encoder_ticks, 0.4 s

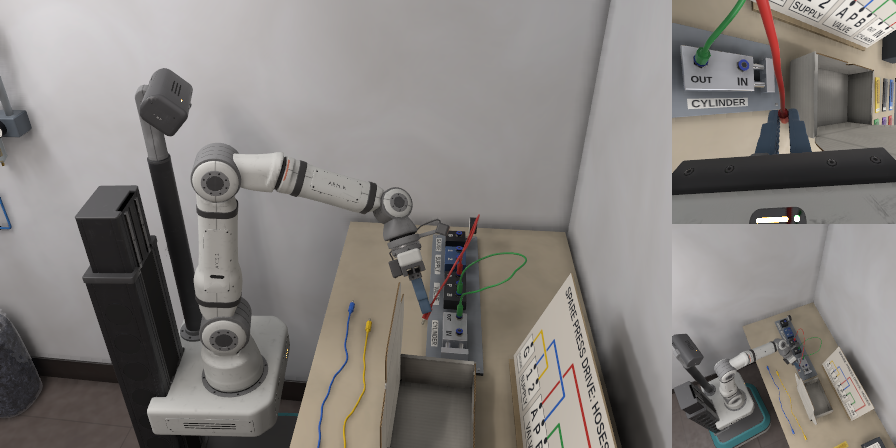R joints -7 0 113 -46 60 24, 519 -81 115, 30 -59 -75, -3 -79 61, 10. Torso joints 222. Base. Camera 437 -1088 965, -8 84 -54, 100 7 -5
1965,2050,3331,1525,2729,2323,10,222,0,0,2048

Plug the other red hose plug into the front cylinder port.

2002,2016,3376,1552,2522,2526,0,222,0,0,2048
